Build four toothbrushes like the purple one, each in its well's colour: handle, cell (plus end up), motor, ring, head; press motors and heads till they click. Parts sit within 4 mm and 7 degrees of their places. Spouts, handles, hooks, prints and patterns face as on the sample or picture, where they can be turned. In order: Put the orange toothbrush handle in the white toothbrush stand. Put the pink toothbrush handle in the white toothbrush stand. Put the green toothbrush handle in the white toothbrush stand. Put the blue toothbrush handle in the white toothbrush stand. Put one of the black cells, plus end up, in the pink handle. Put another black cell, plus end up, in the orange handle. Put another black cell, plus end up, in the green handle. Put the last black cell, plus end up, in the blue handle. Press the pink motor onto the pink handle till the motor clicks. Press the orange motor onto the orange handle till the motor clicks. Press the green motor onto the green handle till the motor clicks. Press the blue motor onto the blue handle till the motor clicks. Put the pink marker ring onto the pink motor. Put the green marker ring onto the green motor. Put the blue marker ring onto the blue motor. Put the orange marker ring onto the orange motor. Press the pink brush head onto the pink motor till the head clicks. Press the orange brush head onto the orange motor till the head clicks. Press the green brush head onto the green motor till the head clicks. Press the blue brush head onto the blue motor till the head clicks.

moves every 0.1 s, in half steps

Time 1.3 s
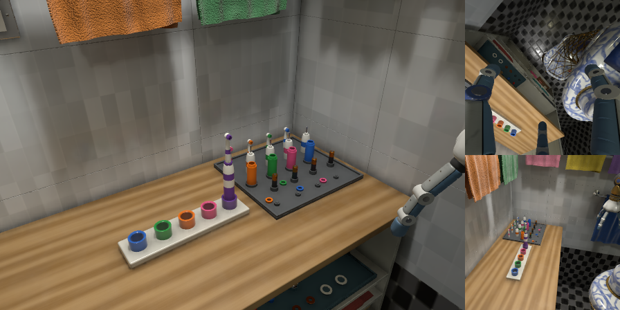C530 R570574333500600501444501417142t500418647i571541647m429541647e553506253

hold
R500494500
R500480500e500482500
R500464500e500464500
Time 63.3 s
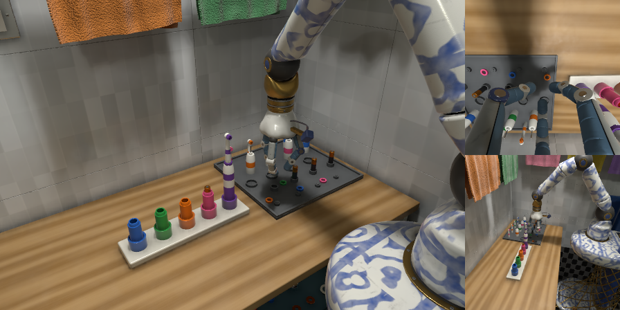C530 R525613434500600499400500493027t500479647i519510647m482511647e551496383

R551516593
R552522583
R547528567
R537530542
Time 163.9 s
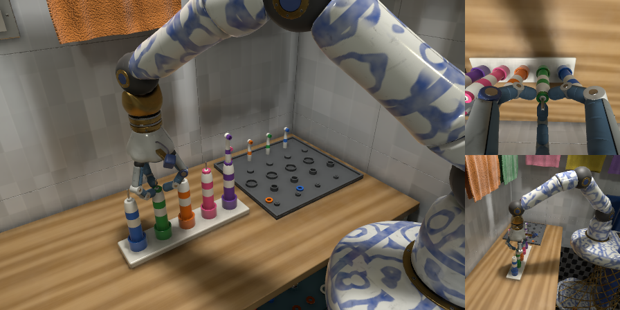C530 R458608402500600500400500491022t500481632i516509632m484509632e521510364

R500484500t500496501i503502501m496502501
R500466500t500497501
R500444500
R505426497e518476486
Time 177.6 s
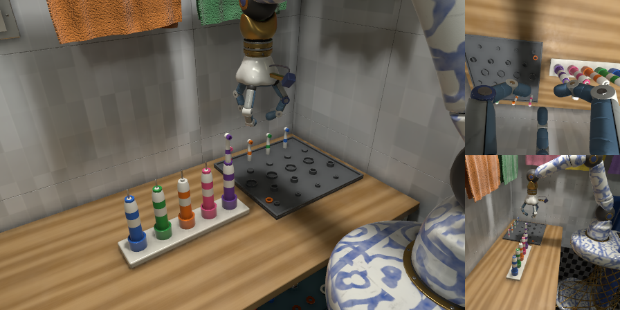C530 R513583435499600500401499484040t500472633i524514632m476514632e553490371

R556552532e494514523
R533578518e485520529
R516594510e477526534
R505602503e471532536
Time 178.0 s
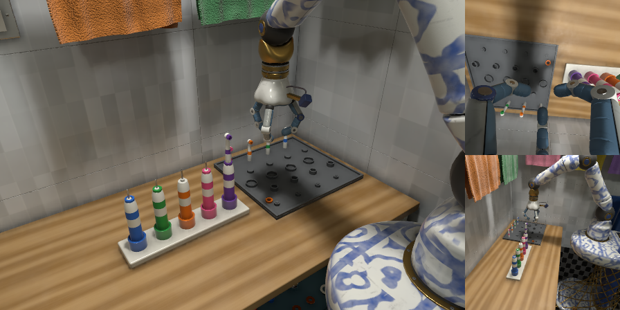C530 R522599440500600500401500483040t500472633i524514632m476514632e550494378

R502606499e468536537
R500606498e470542540
R500602500e472546540
R500594500
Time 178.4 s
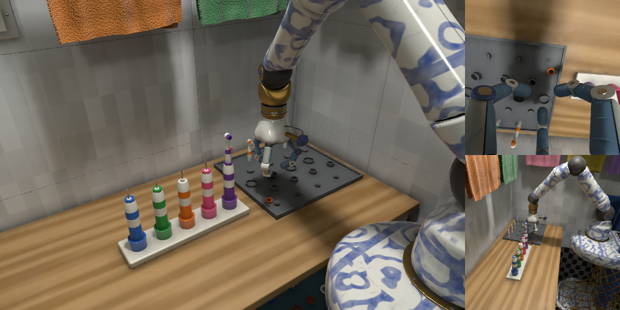C530 R522622441500600500401500483040t500472633i524514632m476514632e543503386

R500576498
R500554498
R500532498
R500512500
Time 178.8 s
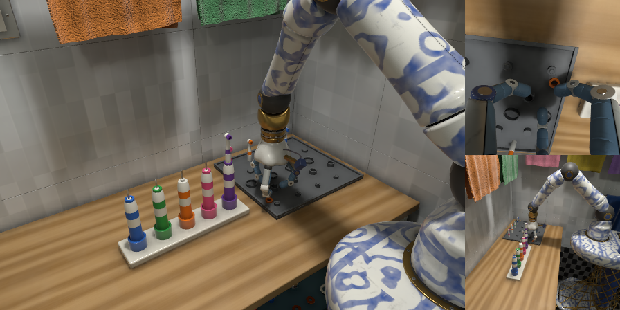C530 R522635440500600500401500483040t500472633i524514632m476514632e540510392

hold
hold
hold
R500508500500498500500
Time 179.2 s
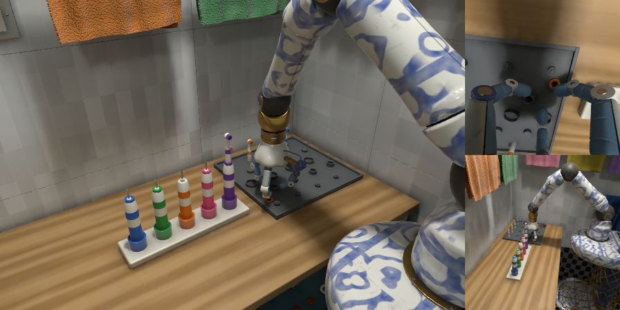C530 R522636440500600500401500483040t500472633i524514632m476514632e540510392

R502516500
R502520500
R502518500
R502512507
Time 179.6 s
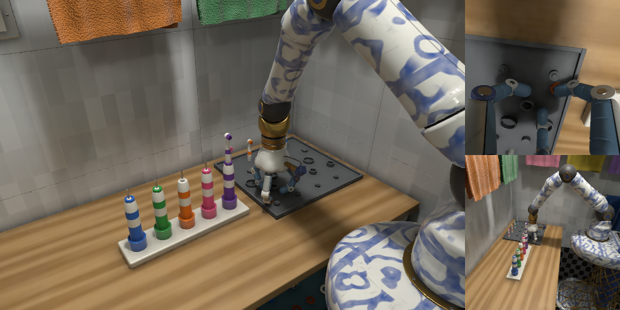C530 R522640441500600500402500482040t500472633i524514632m476514632e539512394

R504504516
R507502520
R507502520i501501502
R508502518
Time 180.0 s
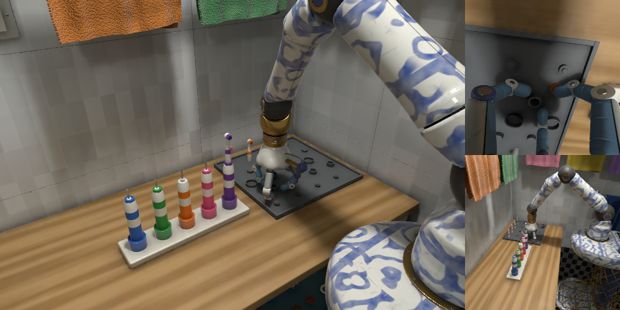C530 R524640445500600500402500482040t500472633i524514632m476514632e540514396

R506500516t500504500m502499500
R504490509t500506500i501501501m504498500
R500480502t500505500
R496478491500494500500t500500499i497498499m502499499
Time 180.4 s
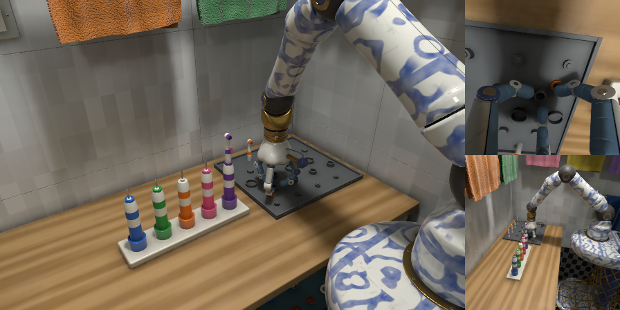C530 R524637446500600500402500482035t500477633i524515633m479512632e541513397

R494482484500490500500t500504497i490494495m507496496
R492490482500486500500t500501500i496497500m501499500
R493496480500484500500t500501500i498498499m503498499
R495498480500486500500t500506497i493495496m509495495
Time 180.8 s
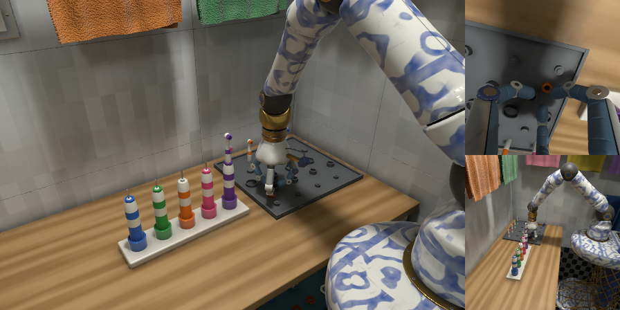C530 R522635442500600500404500472026t500479632i519511631m482510631e542510394

R496498484500490500500t500499500i499499500m501499500
R496500491500494500500t500498502i502501503m497502503
Ri504503504
hold
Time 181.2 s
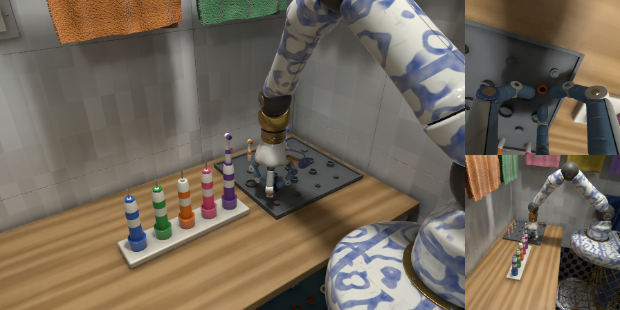C530 R522635440500600500405500468027t500478633i519511632m482511632e542509393

hold
R500508500
R500516500m499500500
R502518500
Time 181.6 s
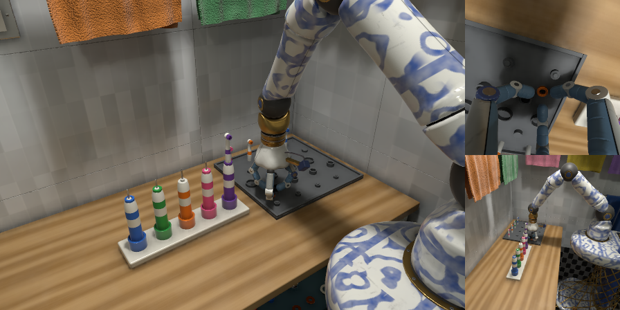C530 R522637440500600500405500468028t500478633i519511633m481511633e542511394

R502518499
R500518498
R500518500
hold
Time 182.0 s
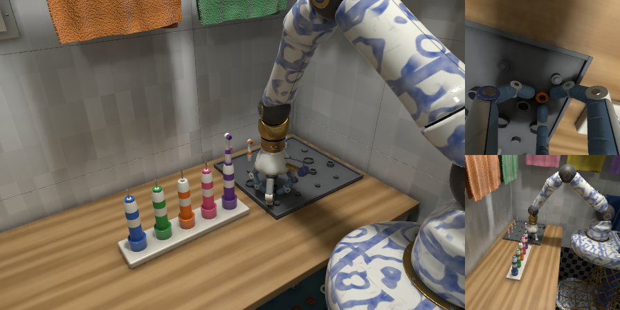C530 R522641440500600500405500468028t500478632i519511632m481511632e541513396

R502504500
Rt500505500i496498500m504498500
hold
hold
Rt500503501i497498501m503498501
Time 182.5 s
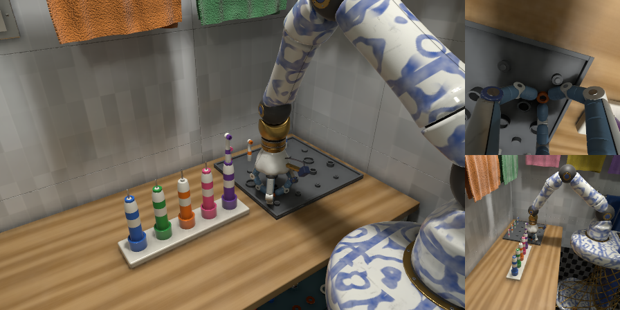C530 R522641440500600500405500468021t500482632i516509632m484509632e541513396

Rt500503501i497498501m503498501
Ri497498501m503498501
Rt500501499i497498498m503498498
Rt500506495i490494493m510494493
Rt500511491i484491486m516491486
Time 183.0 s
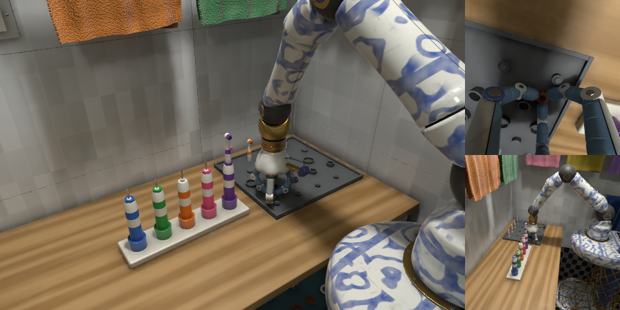C530 R522641440500600500405500468015t500484632i513508632m486508632e541513396

Rt500512491i483490486m517490486
R500494500t500512492
R500480500
R500458500e501476478
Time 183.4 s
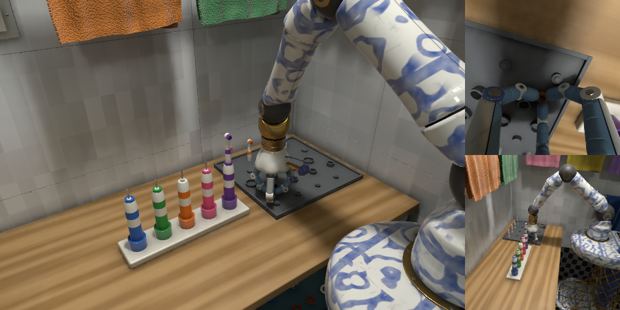C530 R522639440500600500405500468014t500485632i513507631m487508631e541512395

R500436500m516490487
R498416500
R500404500
R500398500498500500500
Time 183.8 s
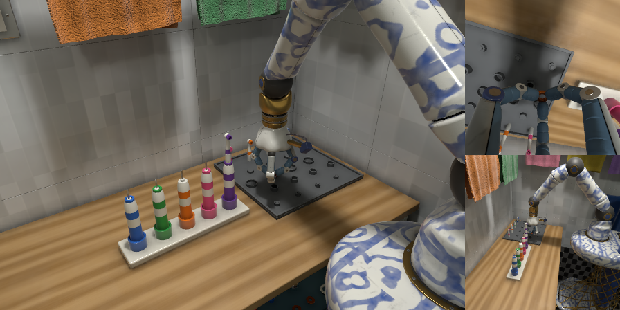C530 R522622440500600501405500468014t500485632i513506631m487508631e545502387

R498398501
R498398501
R496398499
R485406492500502500500t500512491i483492487
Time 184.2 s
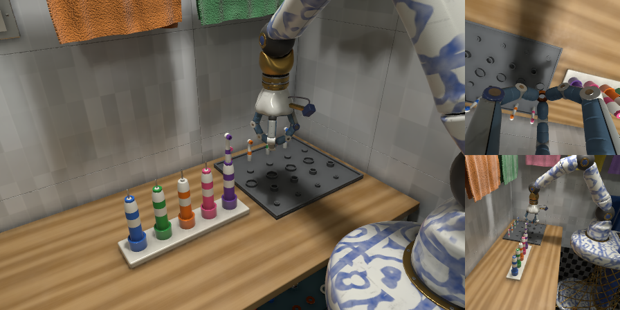C530 R522599440500600500405500468014t500485632i513506631m487508631e552493378

R468420480498504500500
R447438464498506500500
R432456450500508500500
R424474440500510500500
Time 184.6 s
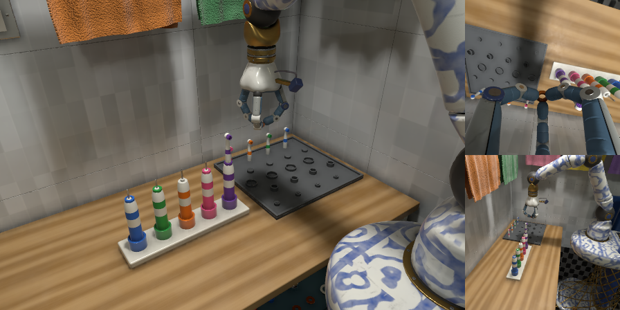C530 R511585433500600500404500472014t500485632i513506631m487508631e553490371

R421484435500512500500e475500469
R419492435500512500500
R420496433498512500500
R419498437498514500500
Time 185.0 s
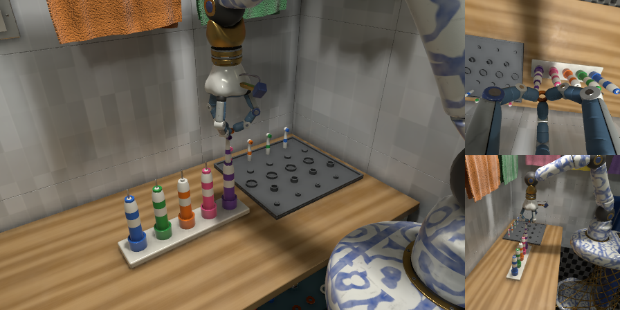C530 R494583418500600500402500481014t500485632i513506631m487508631e547490365

R417502443500514500500
R418510455500510502500i482493487m515489488
R422522475500508502500
R437538495
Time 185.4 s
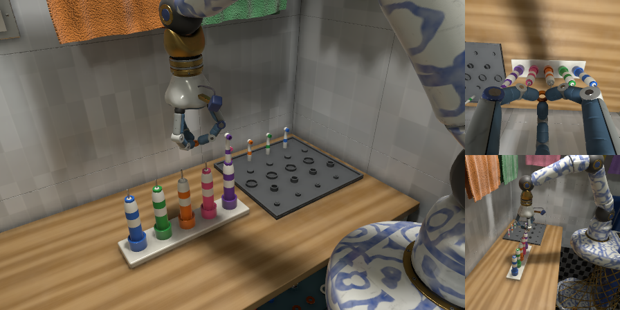C530 R476585408501600500401501490014t500485632i513507631m487508632e538495363

R458554510500504500500
R478554515
R491544510
R499528504
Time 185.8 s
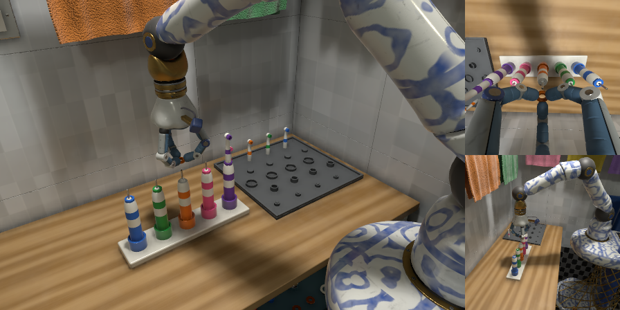C530 R470596410501600499400501492014t500485632i513507632m487507632e530502367

R502512500
hold
hold
R500510500
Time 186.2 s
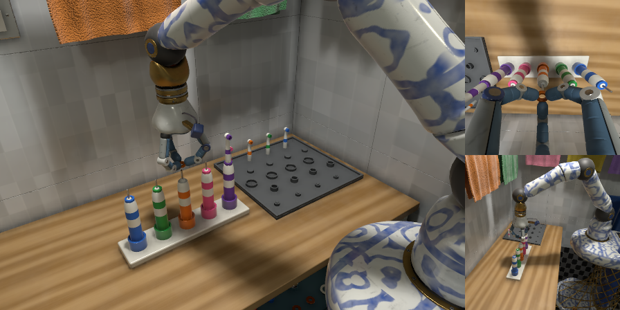C530 R470598410501600500400501492014t500485632i513507632m487507632e530502367

R500522500
R500528500
R500528500
R500524500e488508497
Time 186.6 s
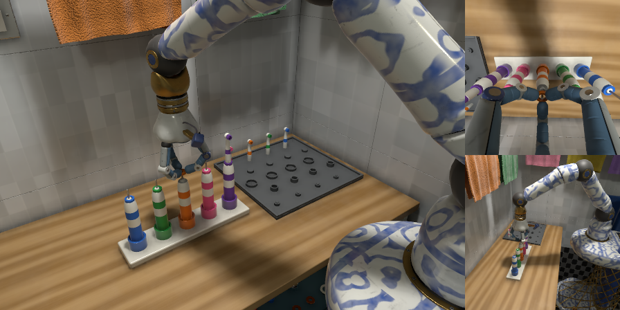C530 R470603410501600500400501492014t500485632i513507632m487507632e528504368

R500518500
R500514500m515488487
R502514500
hold
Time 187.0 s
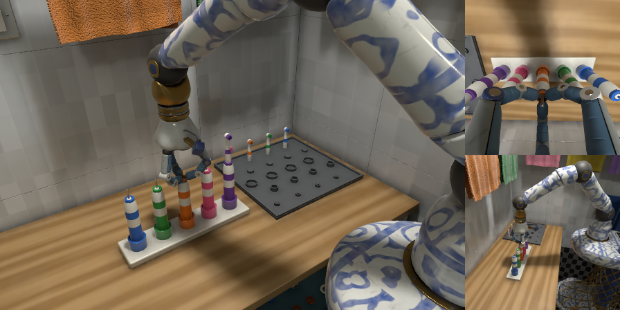C530 R470607410501600500400500492014t500485632i513507632m487507632e527505368

R500502500
hold
hold
Rt500510493i486495490m511491490
Rt500503498i495498497m504497497
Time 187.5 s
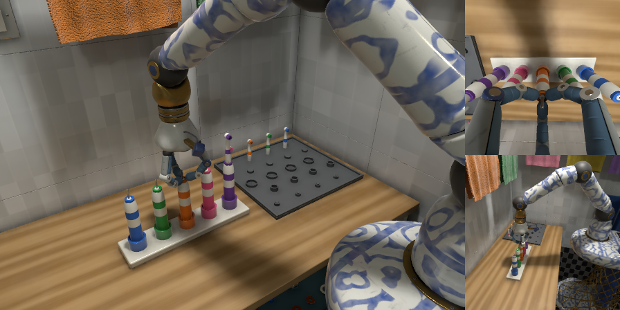C530 R470607410501600500400500492014t500485632i513507632m487507632e527505368

Rt500499500i501500500m499500500
Rt500498500i501501500m499501500
Rt500497500i502501500m498501500
Rt500497500i503502500m497502500
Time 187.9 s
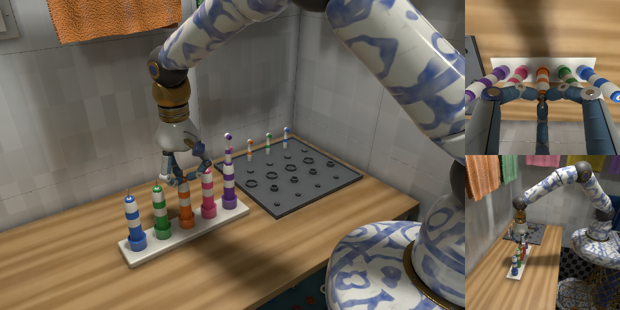C530 R470607410500600500400500492015t500484632i513507631m486508632e527505368

Rt500497500i503502500m497502500
Ri503502501
Rm498501501
Rt500499501
R500496500t500497501i503502501m497502501
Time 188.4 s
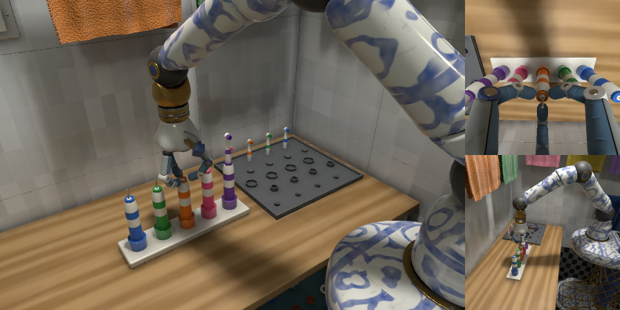C530 R470607410501600500400500492023t500480632i517509632m483510632e527505368

R500484500i503502500
R500468500
R500446502t500499500
R496432507
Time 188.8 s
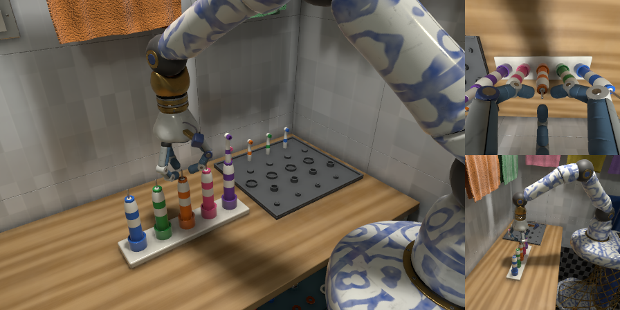C530 R470600410500600500400500492029t500477633i520511632m480511633e529503367

R488440524500502500500
R483456543500504500500
R492480564502506500500
R508500576501506502500
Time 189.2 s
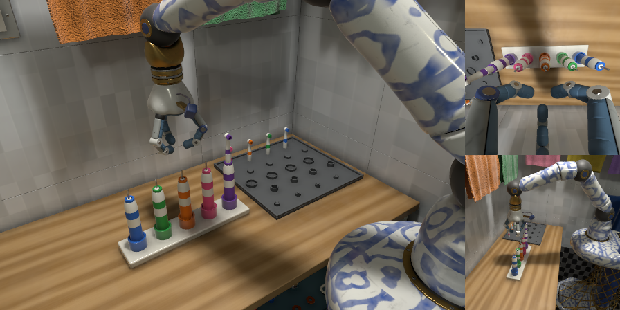C530 R468591419500600500400500494030t500477633i520511632m480511633e528505370

R531516582501508502500
R550526580503512503500
R564530575503512503500
R572532569503512503500
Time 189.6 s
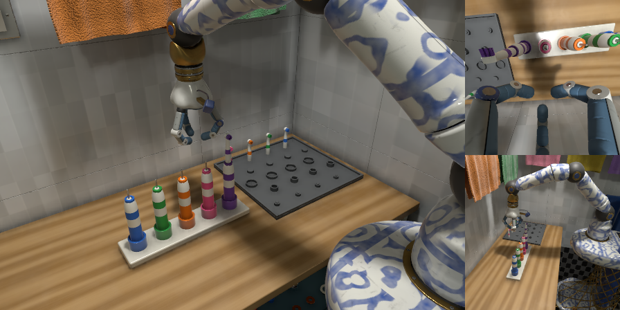C530 R475595435499600501400499501030t500477633i520511632m480511633e531508379

R574534568503514503500e518502527
R574532568504514501500
R562532573504512501500
R547534584503510503500
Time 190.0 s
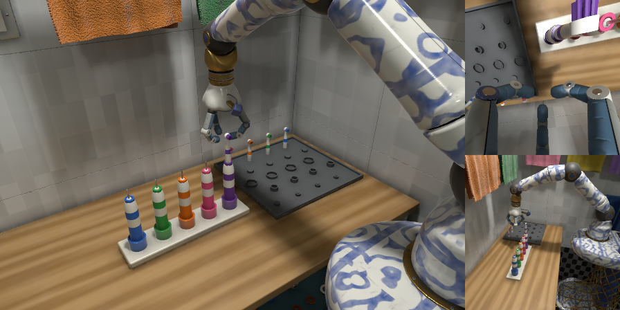C530 R491602450497600504401497511030t500477633i520511632m480511633e535510387

R527538591501510502500
R509542591502510500500
R497548580504508501500
R492552564
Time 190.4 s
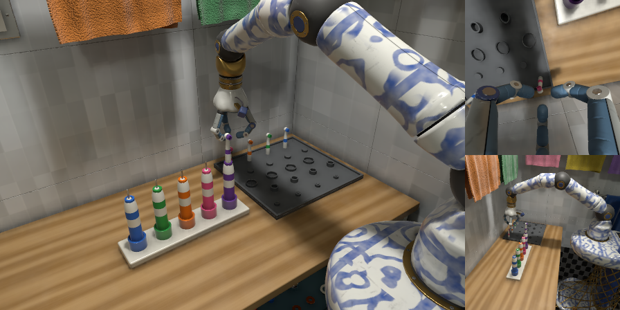C530 R495612471497600505402496519030t500477633i520511632m480511633e534525400

R492546539501502502500
R494536517
R497520505
R498506501502500500500
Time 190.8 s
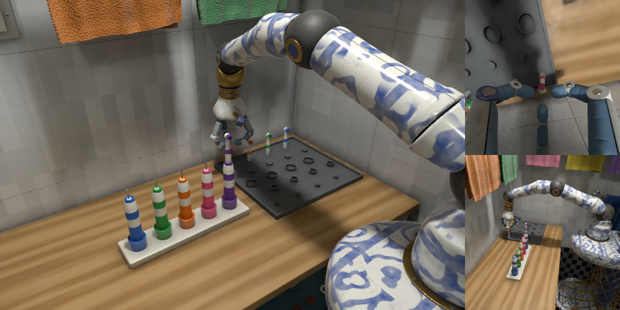C530 R494620477496600505402495520030t500477633i520511632m480511633e534534405

hold
hold
R500512498
R500528498
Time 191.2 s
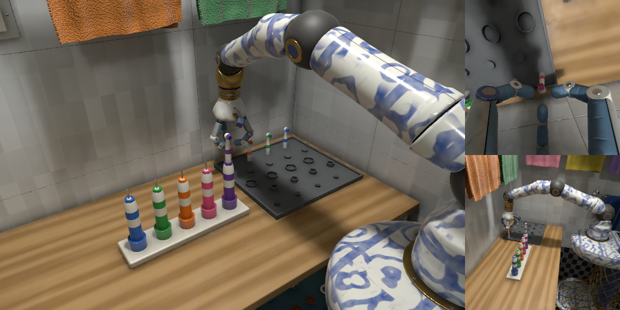C530 R494621477496600506402495520030t500477633i520511632m480511633e534534405

R500540500
R500544500
R500546500
R500546498
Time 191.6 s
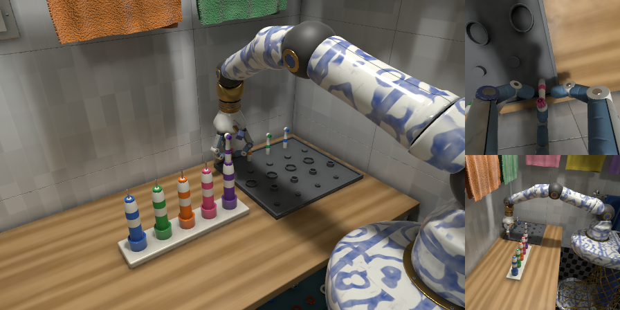C530 R494631477496600506402495520030t500477633i520511632m480511633e533539407

R500540500
R500534500
R500520500
hold
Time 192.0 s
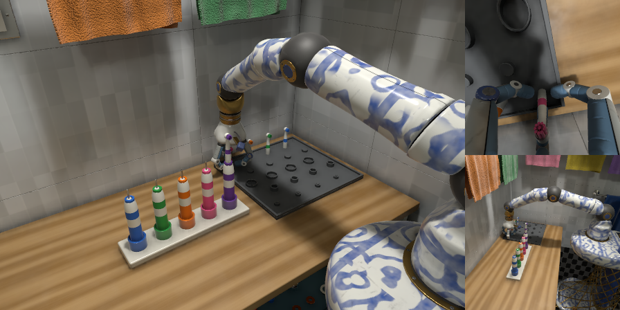C530 R494638477496600506402495520030t500477633i520511632m480511633e533543408

hold
Rt500503500i498499500m503498500
Rt500506500i496498500m505497500
hold
Rt500504500i496498500m505497500
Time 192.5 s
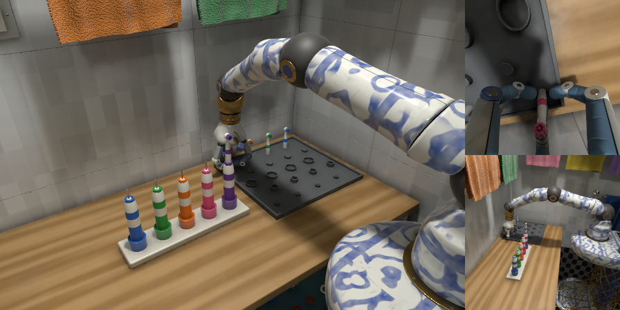C530 R494638477496600506402495520021t500482633i517510632m484509633e533543408

Rt500503500i496498500m505497500
Rt500503500i496498500m505497500
Rt500504500i496498500m505497500
Rt500504500i496498500m505497500
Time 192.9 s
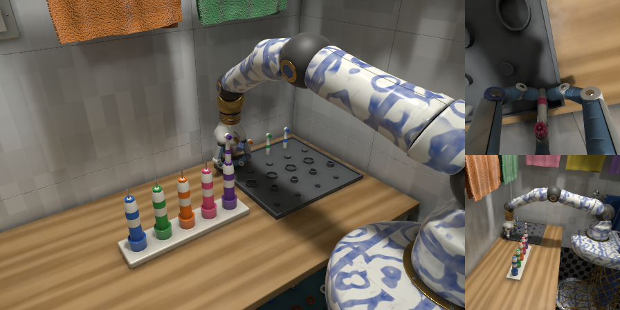C530 R494638477496600506402495520012t500486633i513507632m489506633e533543408

Rt500499500i496498500m500500499
Rt500501499i499500500m502499498
Rt500504497i495497496m507496495
Rt500508495i492495493m511494492
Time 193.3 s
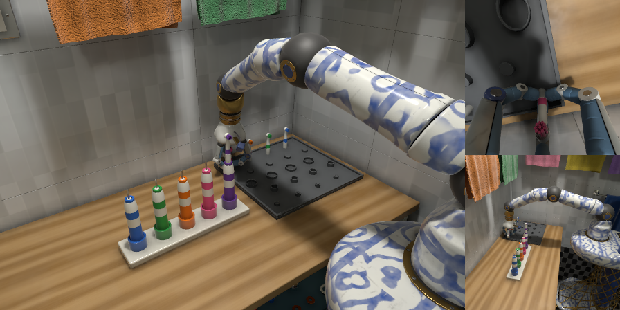C530 R494638477496600506402495520010t500486633i511507633m489506633e533543408

R500498500m511494493
R500488498m510494493
R500478498
R500466498
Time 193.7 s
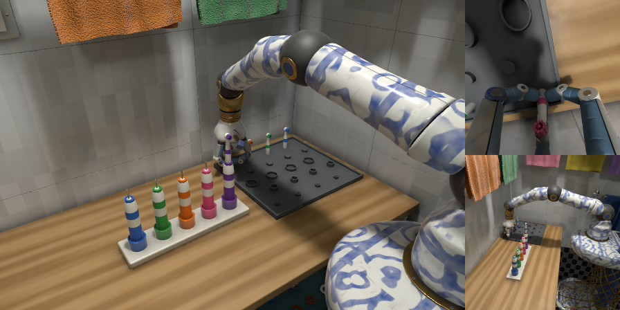C530 R494635477496600506402495520008t500487632i511506632m491506633e533541407

R501456494m509494494
R506440477
R511430457e496422458
R513428439499500498500t500507496i492496494m509494493e499414446
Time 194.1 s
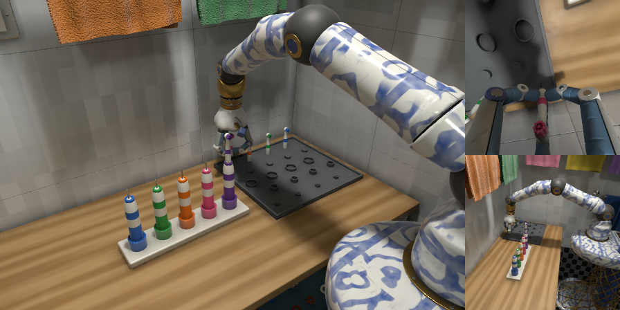C530 R495623472495600506402494520008t500487632i511506632m491506633e533529402

R508430428t500508495i490495493m511493492
R499430421497500497500t500509494i489494492m512492490
R489432421
R471436427497500497500
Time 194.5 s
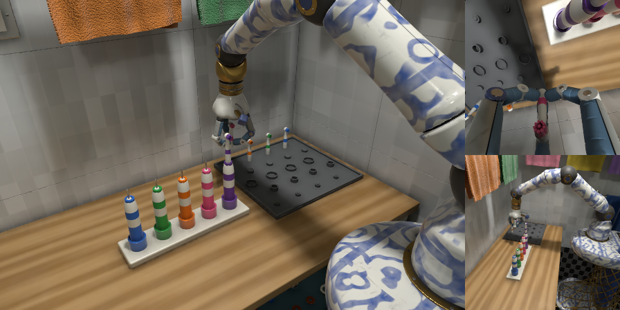C530 R495608455496600505402496519008t500487632i511506632m491506633e535512389

R457436434495500497500
R447436440495498497500
R443436441
R447436438497500497500
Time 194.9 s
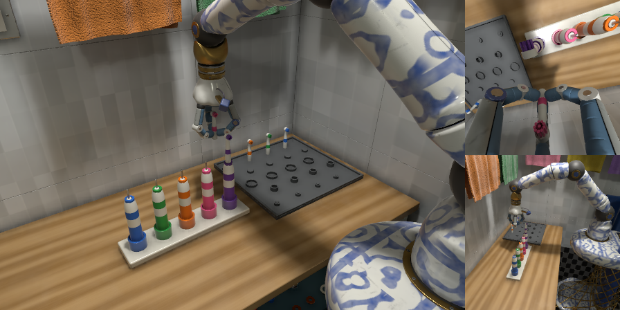C530 R485595441498600503402498519008t500487632i511506632m491506633e533506379

R457436432t500508495i490494493m511492492
R476446428496498499500t500509494i489494491m512492490
R497460427496498499500t500508495i490495493m510493492
R511484437i489494492m511492491
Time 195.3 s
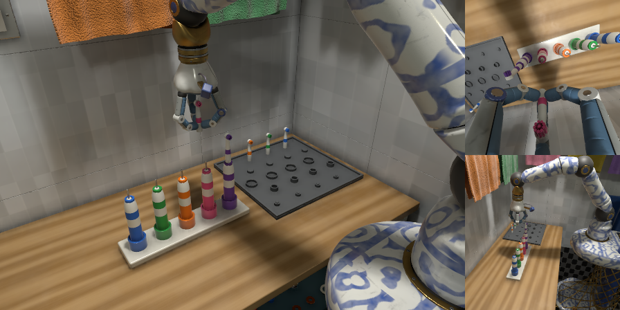C530 R479583426499600501402499518008t500487632i511506632m491505633e536499370

R518510453t500509494m512492490
R515540473t500508495i491495493m510493492
R509558488t500506496i492496495m508494494e486508497
R503554497
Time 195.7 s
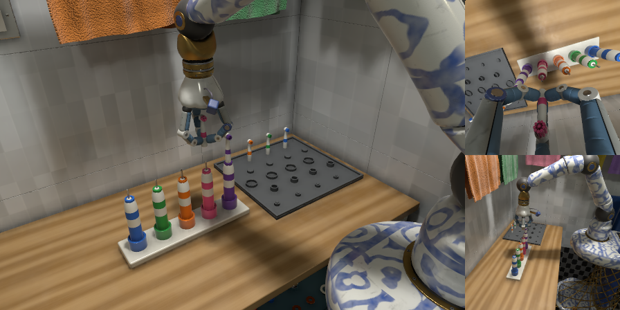C530 R482590419500600501402500518008t500487632i511506632m491505633e537497366

R500538498
R502520500
hold
hold
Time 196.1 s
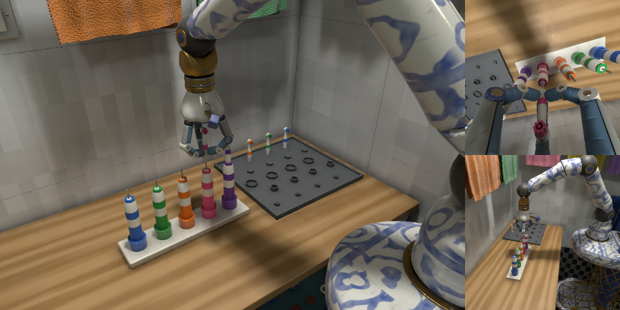C530 R482596419500600501402500518008t500487632i511506632m490505633e535498367

hold
R500508502t500510493i488493490m513491489
R500516502501500502500t500514491i483490486m517489485
R500516502t500514490i483490485m518489484
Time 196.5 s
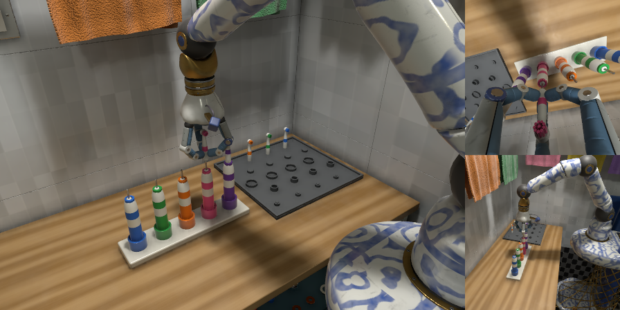C530 R482597419499600501402499518008t500487632i511506632m491505633e535499367

R500514500
R500518500
R500520500
R500520500t500514489i482489484m519488483
